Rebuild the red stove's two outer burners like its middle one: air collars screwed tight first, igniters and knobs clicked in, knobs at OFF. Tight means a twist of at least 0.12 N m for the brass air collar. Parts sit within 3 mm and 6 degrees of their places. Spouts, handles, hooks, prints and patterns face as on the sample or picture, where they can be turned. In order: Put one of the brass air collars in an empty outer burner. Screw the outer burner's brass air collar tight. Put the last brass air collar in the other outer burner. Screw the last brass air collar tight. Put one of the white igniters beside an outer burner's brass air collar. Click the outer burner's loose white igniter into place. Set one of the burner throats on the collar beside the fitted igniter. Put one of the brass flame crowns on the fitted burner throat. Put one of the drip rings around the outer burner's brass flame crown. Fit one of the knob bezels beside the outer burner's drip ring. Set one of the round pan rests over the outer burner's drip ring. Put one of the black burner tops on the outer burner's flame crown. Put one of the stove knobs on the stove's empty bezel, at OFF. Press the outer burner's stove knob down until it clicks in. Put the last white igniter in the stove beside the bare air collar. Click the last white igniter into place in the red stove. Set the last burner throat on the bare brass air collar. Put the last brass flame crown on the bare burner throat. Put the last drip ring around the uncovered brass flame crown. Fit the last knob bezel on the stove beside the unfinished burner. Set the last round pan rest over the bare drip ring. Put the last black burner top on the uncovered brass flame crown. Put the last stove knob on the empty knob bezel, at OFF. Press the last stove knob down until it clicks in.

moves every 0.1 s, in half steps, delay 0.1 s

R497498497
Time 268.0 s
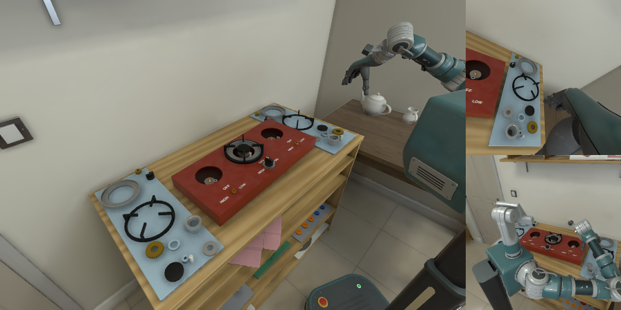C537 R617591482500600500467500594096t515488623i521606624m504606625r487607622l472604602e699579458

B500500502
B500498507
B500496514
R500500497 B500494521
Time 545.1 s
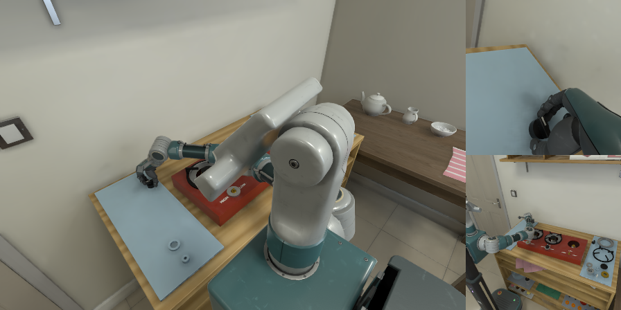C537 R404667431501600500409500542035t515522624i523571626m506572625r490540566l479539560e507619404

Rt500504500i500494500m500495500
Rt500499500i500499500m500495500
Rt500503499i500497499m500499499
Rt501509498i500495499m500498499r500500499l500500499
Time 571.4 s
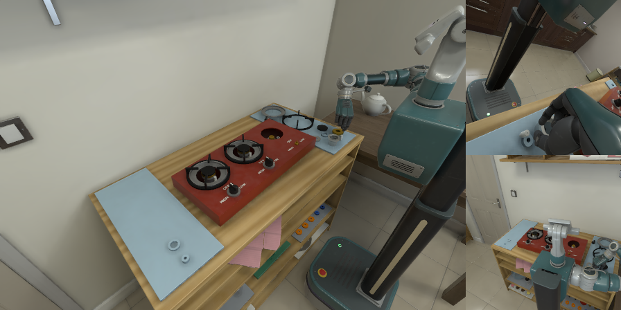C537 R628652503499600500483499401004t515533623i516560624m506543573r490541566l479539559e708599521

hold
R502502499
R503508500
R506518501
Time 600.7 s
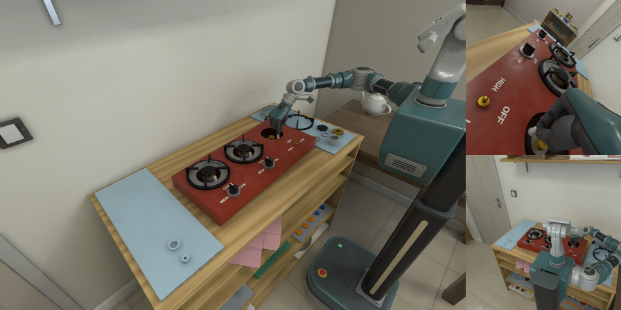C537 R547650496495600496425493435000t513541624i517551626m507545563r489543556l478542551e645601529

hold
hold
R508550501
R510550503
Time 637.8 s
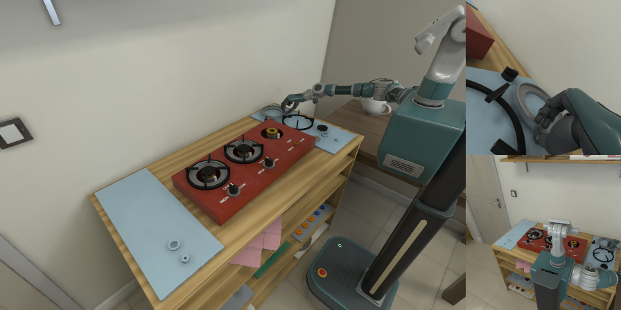C537 R573667581460591510410459516006t515536624i524558625m506557625r490540566l479539560e680617529

Rt500502500i500495500m500501500
Rt500499500i500495500
R498504497t501515494i498493497m499492496r500500499l500500499
R498502497t503531485i496486493m499484492r500500497l501500497
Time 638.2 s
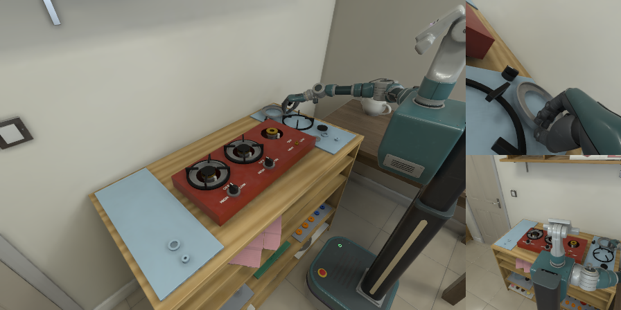C537 R573667582460591510411458516002t516538624i524554626m506557625r490540566l479539560e679617529

Rt506542474i495480488m498479488
R499498496t507540475r500500497l501501497
Rr500500497l501501497
Rt507538476i496480489m497480488
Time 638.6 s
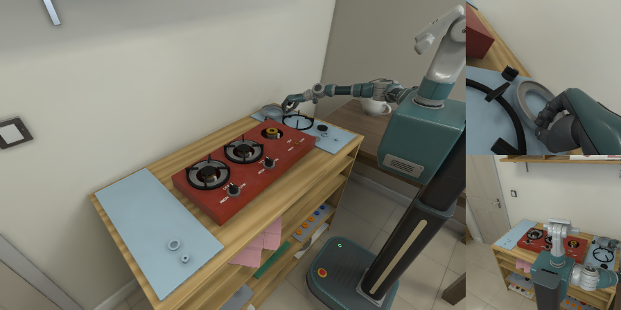C537 R573667582460591510410459516000t515541623i522553625m507554624r490540563l479539557e679617529

Rr500500497l500500498
hold
R499498496t506538477i495480490r500501497l500500498
hold
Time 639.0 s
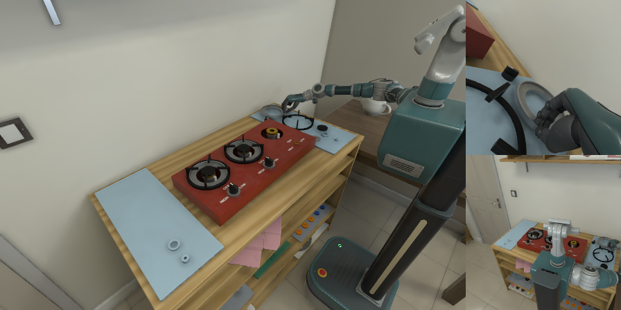C537 R573667582460591510410459516000t515542623i524552625m506554624r490540560l479540554e679617529

R499494496
R500484497i495479489r499501498l500501499
R500468497
R500454497
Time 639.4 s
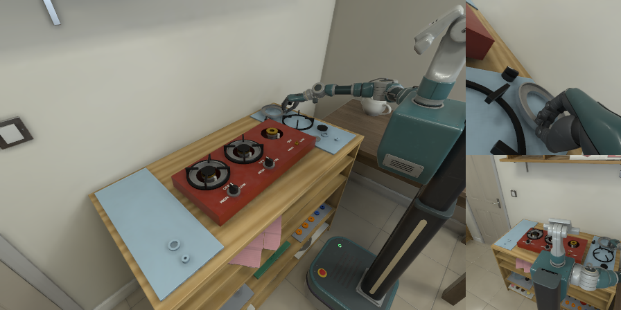C537 R573666581460591510410459516000t515542623i523553625m506554624r490541557l479540552e680616529

R499442496
R499436496500498500500m498479487r500502499l500501499
R497440482500494500500
R493452462501494502500
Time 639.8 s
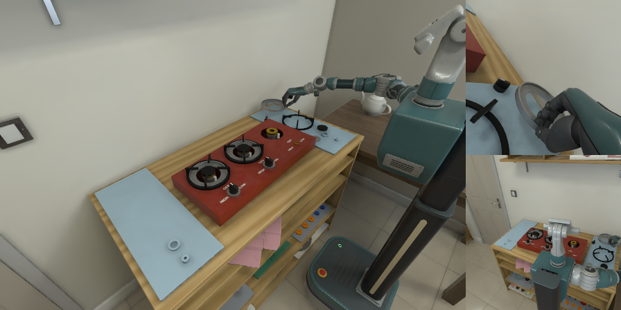C537 R573654581460591510410459516000t515542623i523553625m506554624r490542556l478541551e681611530

R491462439501494502500e520476500
R488468423500492503500e520472500
R487472414500490503500e519480498
R484480411500490503500
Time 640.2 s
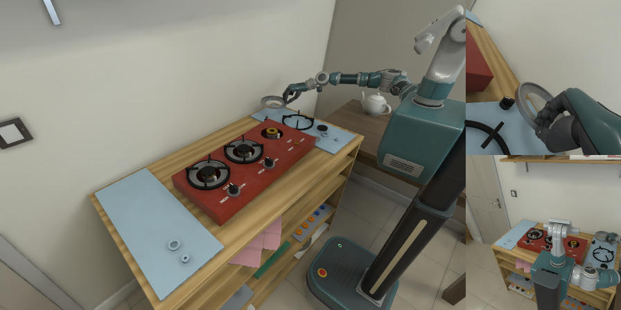C537 R571646570458591508410458511000t515542623i524553625m506554624r490543556l478542551e686605530

R484484411500492503500
R484486408501492502500
R486486407501492502500
R484488408500490503500
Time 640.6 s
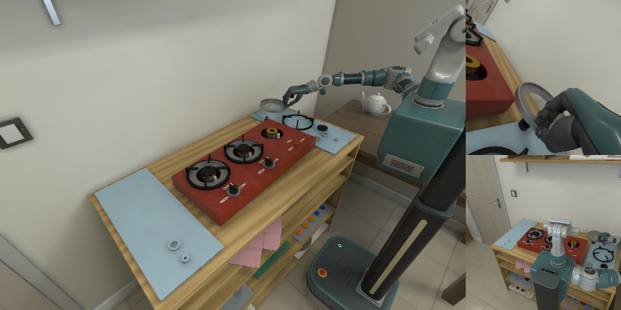C537 R567642551457590505410456505000t515542623i524553625m506554624r490543556l478542551e689602529

R484492408500490503500
R484496408500492503500t507537478
R484496408500492503500e490496503
R484498408500490503500
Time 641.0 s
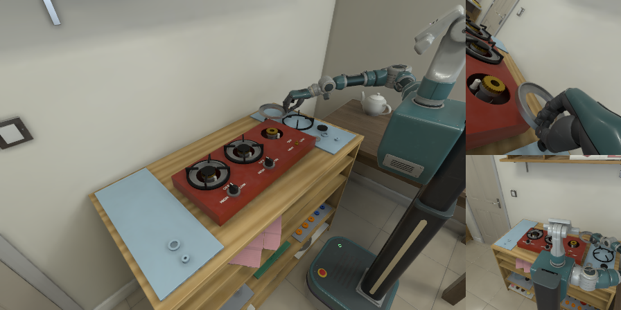C537 R564641532455589503411455499000t515542623i524553625m506554624r490543556l478542551e688600529

R486500410500490503500
R485506413497492502500
R488512426498494501500
R491516443
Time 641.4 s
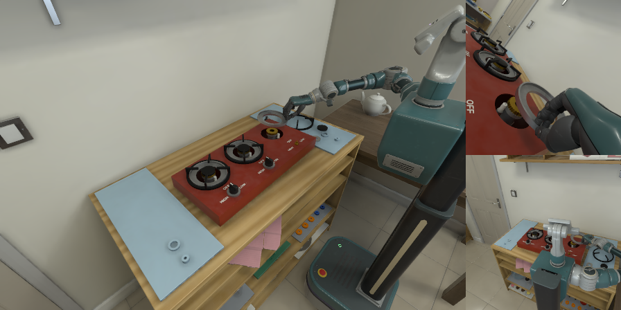C537 R561641513453588499412453493000t515542623i524553625m506554624r490543556l478542551e684603530

R495518464
R498520481
R499514493
R500506497
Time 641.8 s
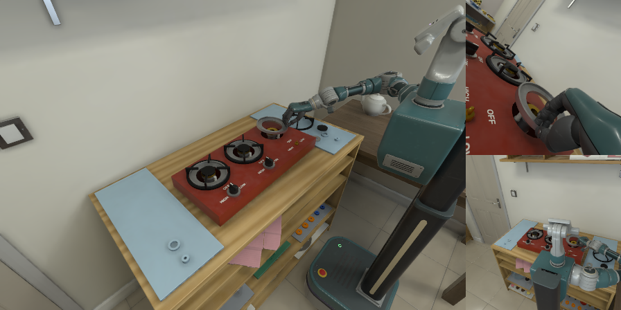C537 R559645504453588498412453492000t515542623i524553625m506554624r490543556l478542551e682608530

hold
hold
hold
R500498497501500502500
R500500497
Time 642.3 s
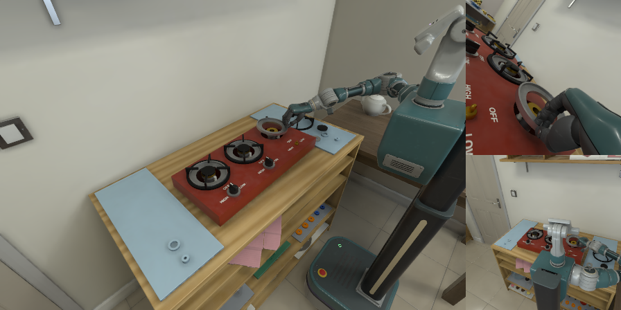C537 R559646505453588498412453492000t515542623i524553625m506554624r490543556l478542551e682609530

R502502496500500500500
R500502497499500496500
R499504496501500492500
R499504496501500489500
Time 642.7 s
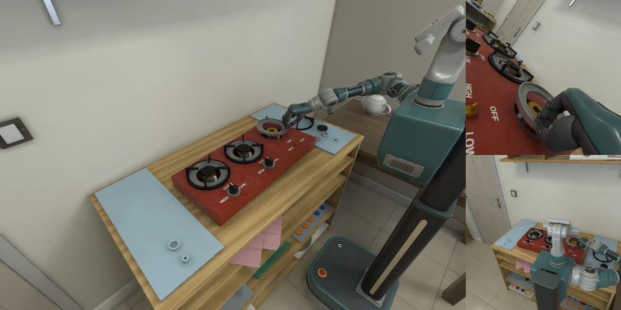C537 R559647505455589498411455492000t515542623i524553625m506554624r490543556l478542551e681609530

R501506494500500487500
R501506494501500489500
R501506494501500489500t506536478m498478486
R500502497501500492500
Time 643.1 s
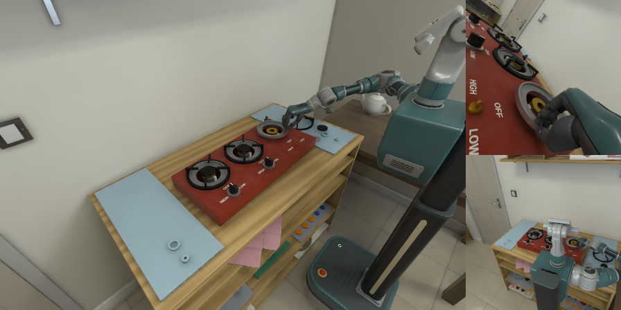C537 R560649504463593499408463492000t515542623i524553625m506554624r490543556l478542551e678606531

R500502497501500494500
R501504494
R501508494
R499508496
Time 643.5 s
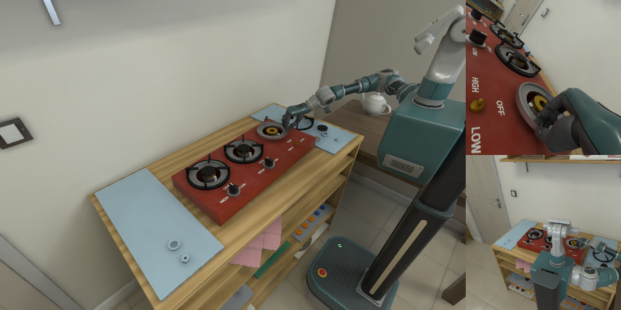C537 R560650504466594499406467492000t515542623i523553625m506553624r490543556l478542551e677605531

R496506498
R495506496
R498508497
R500508497
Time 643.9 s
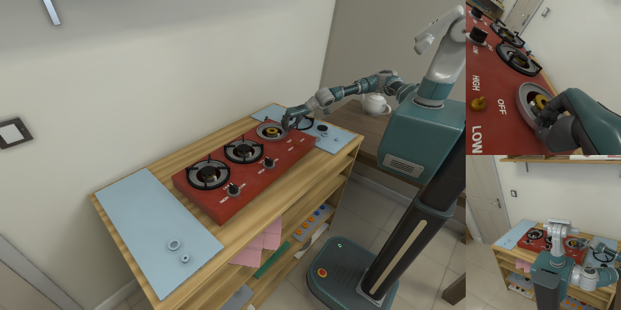C537 R559652504466594499406466492000t515542623i523553625m506553624r490543556l478542551e676606531

R500508497
R500506497
hold
hold
R500500497
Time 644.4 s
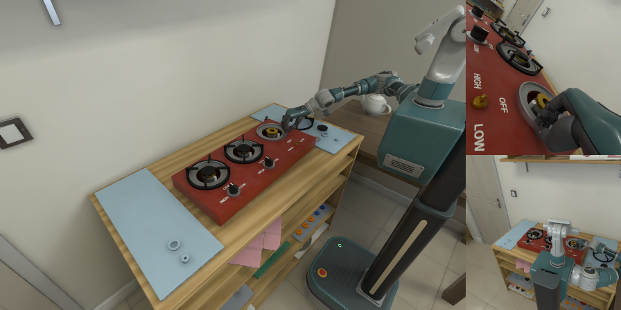C537 R559653504466594499406466492000t515542623i523553625m506553624r490543556l478542551e676607531

hold
hold
hold
R500498497
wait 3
Rt504527487i496484492m499484491
Rt501508497i499495498m500495498
Rt500499500i500501500m500501500
Rt500499500i499502500m500501500
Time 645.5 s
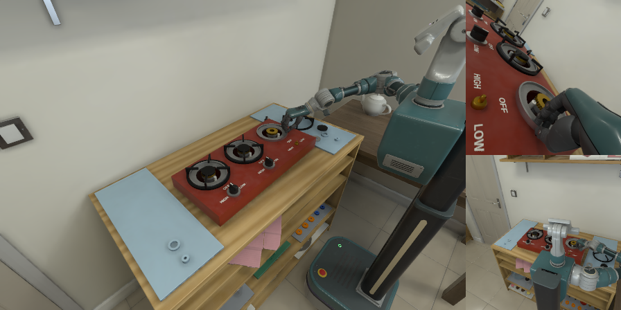C537 R559652504466594499406466492000t515541623i524553625m506553625r490543556l478542551e676607531

Rt500499500i500502500m500502500
Rt500498500i500502500m500502500
Rt500495500i500504500m500504500r500499502l500499501
Rt500493501i500505500m500505500r500498504l500499504
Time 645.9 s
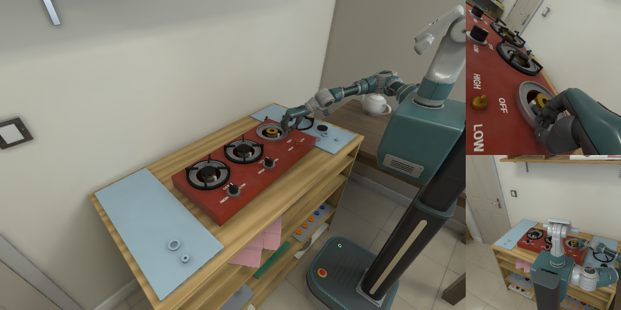C537 R559652504466594499406466492002t515539623i524557625m506557625r490543556l478542551e676607531

Rt500492501i500503500m500503500r500497505l500499503
Rt500492502r500499506l501499505
R500500497
R500490497t500493502r500501503l500500503
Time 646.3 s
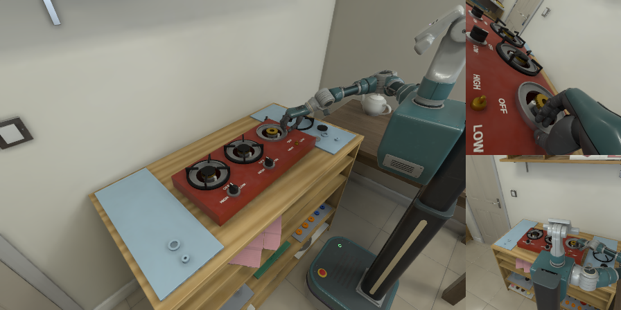C537 R559652504466594499406466492010t515535623i524560625m506561625r490541562l478540556e676607531

R503478498t500493502r500500502l500500502
R510468500502500499500t500498501r500500502
R523466500500500497500t500503500
R550478502500500490500t500504499r500499501l501500501
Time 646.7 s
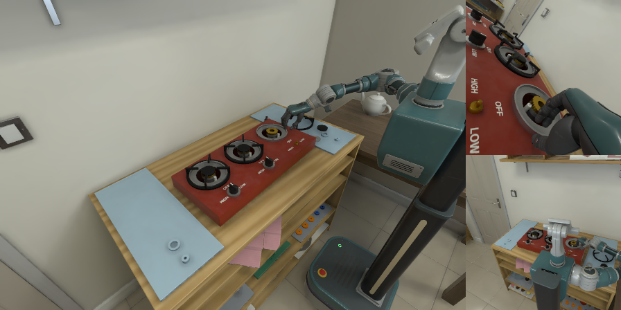C537 R561647504467594499406467492016t515529625i524560625m506561625r490541565l478540558e677605531

R576494507501500482500r500499501
R591508510501500479500
R596520509500498477500l500499501
R596534509502498476500
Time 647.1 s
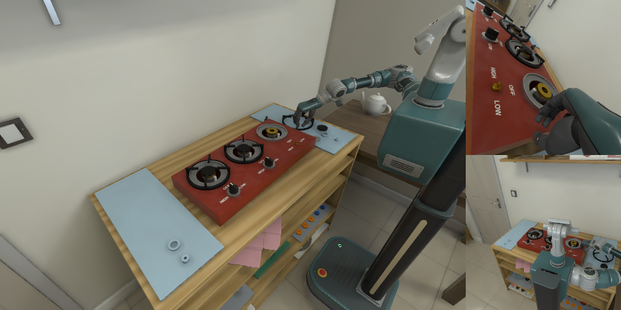C537 R578647506479598500403479492012t515533624i524560625m506561625r490540566l479540559e689600529

R587542508502500476500
R569554507500500477500
R549560505501500482500
R525550503501500489500
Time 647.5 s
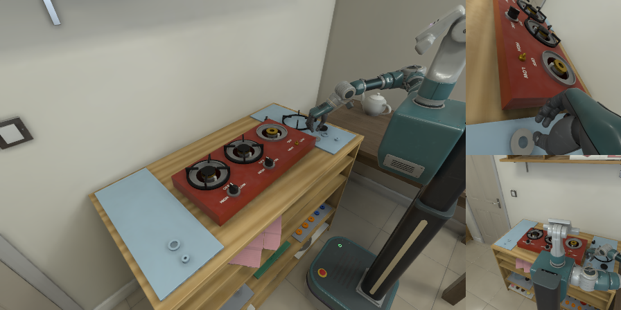C537 R596658509496600500400496491012t515533624i524560625m506561625r490540566l479539560e702600525

R509532498501500494500
R500514497
R499504496
hold
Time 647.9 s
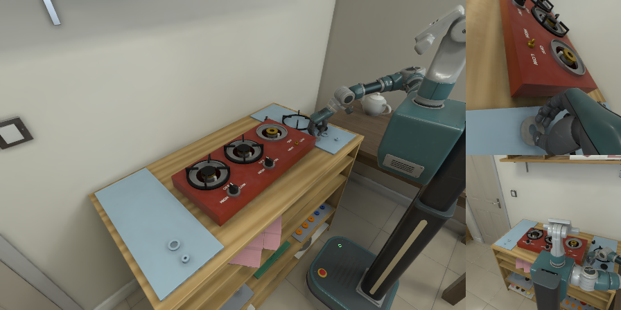C537 R599664509499600500400499492012t515533624i524560625m506561625r490540566l479539560e702602524

hold
Ri500501500
Rt500495501i500508502m500496497
Rt499480503i498523503m499485484
Rt500465501i496535501m499483466
Rt500462498i492536497m500487460
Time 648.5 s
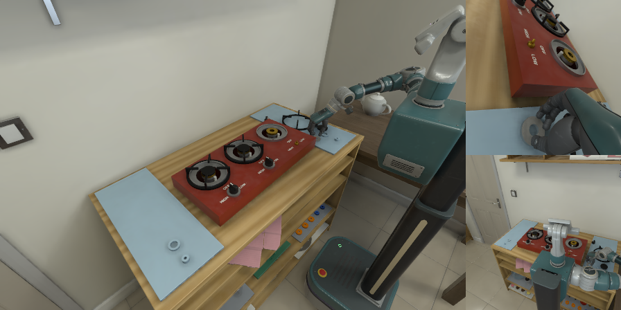C537 R599664509499600500400499492026t515521627i523576628m506550615r490540566l479539560e702602524

Rt500473496i494523495m501496470
Rt500486497i495510497m501500485
hold
Ri499503499m500501496
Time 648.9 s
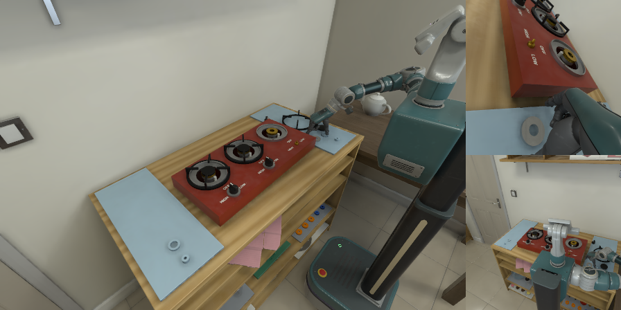C537 R599664509499600500400499492070t515488623i516604624m506542578r490540566l479539560e702602524

Rt500504501i500497501m500501497
Rt500510501i500490501
Rt500514501i500489501
Rt500513498i500489499
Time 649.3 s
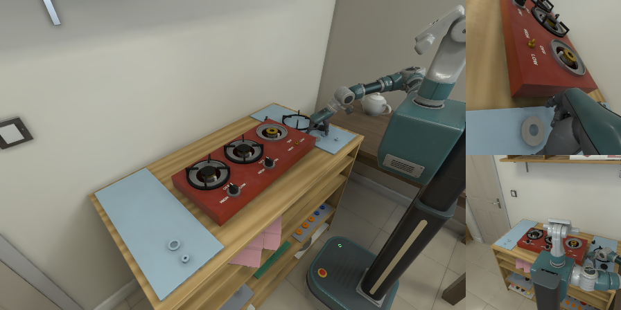C537 R599664509499600500400499492060t515495624i515597626m506543574r490540566l479539560e702602524

Rt500511493i500488490
Rt500510487i500488486
Rt501514496i500489500m500500499r500500499l500500499
Rt500500499i500501499m500501500r500501500l501500500
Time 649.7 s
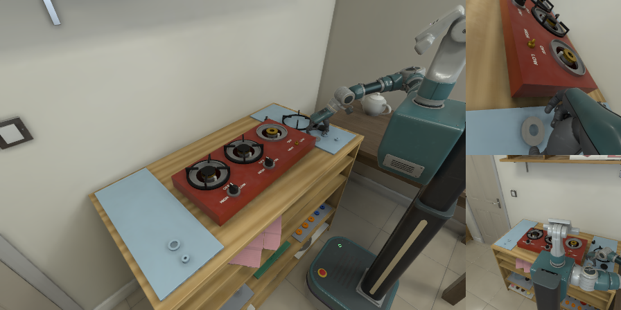C537 R599664509499600500400499492036t515511615i515581614m506543574r490540566l479539560e702602524

Rt500500495i500500496r500501500
R500502497t500508495i501490494m500500499r500500499l500500499
R499502496t500498497i500501497m500499500r500499500l500501500
R499504496t500502500i500498499l500501500
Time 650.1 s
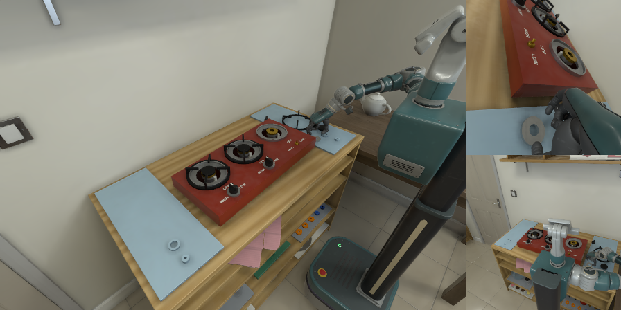C537 R599664509499600500400499492027t515518613i515576613m506544574r490540565l479539559e702602524

R499504496t501509499i502492497m500500498r500500498l500500498
R499506496t499500500i500500499m500501500r500501500l500499500
R501506494t500506498i501495498m500500498r500501498l500500499
R502506496t500491498i499509500m500500502r500500502l500500502
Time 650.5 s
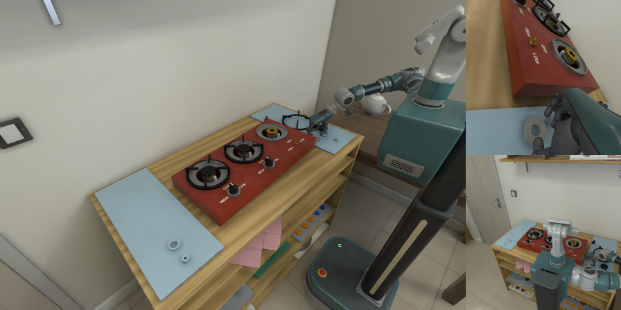C537 R598665509499600500400499492024t515520613i516574612m506544573r490540565l479539558e702602524

R500506497m500500501e500496500
R500506497t500493499e500496500
R499504498e500498500
R500506497
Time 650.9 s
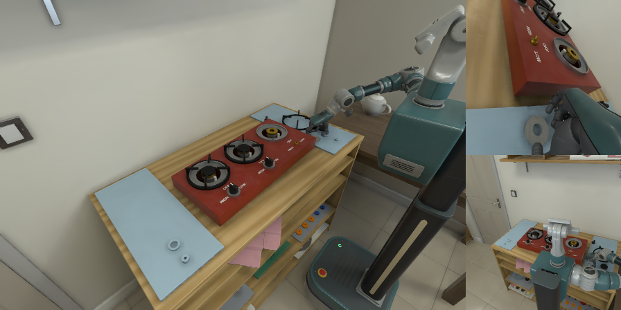C537 R599667508499600500400499491034t515513611i516581611m506544574r490540566l478539560e701602525

hold
R500502497
hold
hold
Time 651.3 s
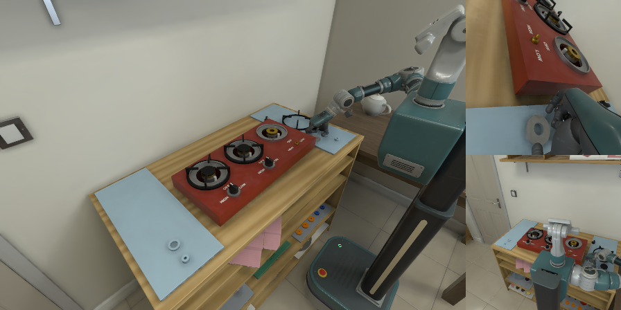C537 R599668508499600500400499492034t515513610i516581611m506544574r490540566l478539560e701602525

hold
R499500496
R499504496
R499508496
R500510497
R500508497
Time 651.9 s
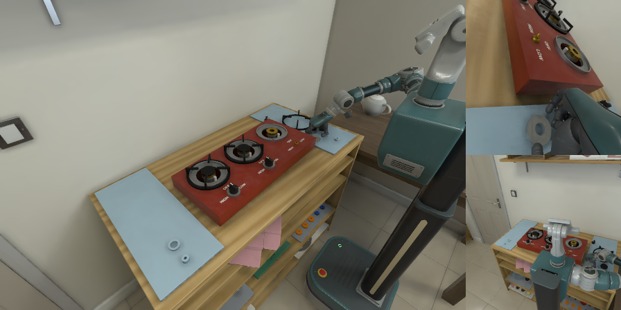C537 R598669508499600500400499491034t515513610i516581611m506544574r490540566l478539560e701602525

R500508497
R500510497
R500510497
hold
